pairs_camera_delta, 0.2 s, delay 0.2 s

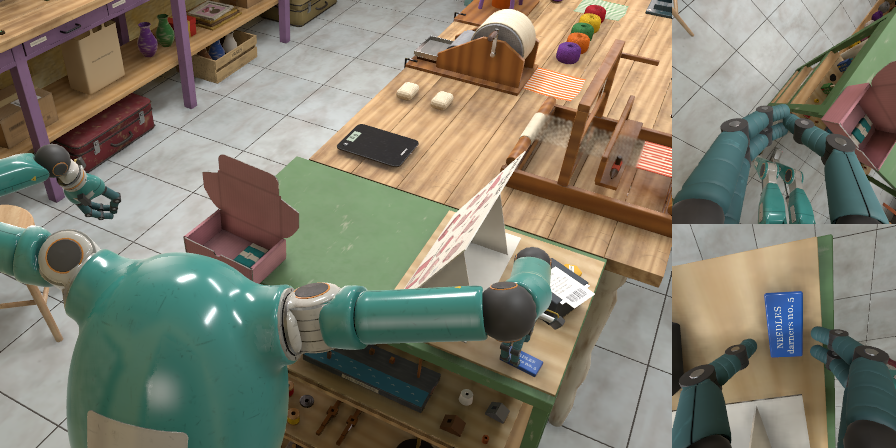R 398 269 1514, 4 80 60, -58 51 -64, 60, tips 0 -39 145, 12 37 147, -12 38 147. L -550 -33 1689, 23 44 87, 94 -32 -9, 0, tips 0 7 145, 12 -2 146, -12 -2 146. Base. Camera 2057, 2 -77 -63

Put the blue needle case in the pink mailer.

R: position x=-1 y=+19 z=+15 rotation rx=+0.1 ry=+0.1 rz=+0.0 grip=+1 thumb thumb_x=+0 thumb_y=+0 thumb_z=+0 index index_x=+0 index_y=+1 index_z=+0 middle middle_x=+0 middle_y=+0 middle_z=+0 | L: position x=+0 y=+0 z=+0 thumb thumb_x=+0 thumb_y=-1 thumb_z=-1 index index_x=+0 index_y=+1 index_z=+0 middle middle_x=+0 middle_y=+0 middle_z=+0 | base forward=+0 left=+0 turn_left=+0.0
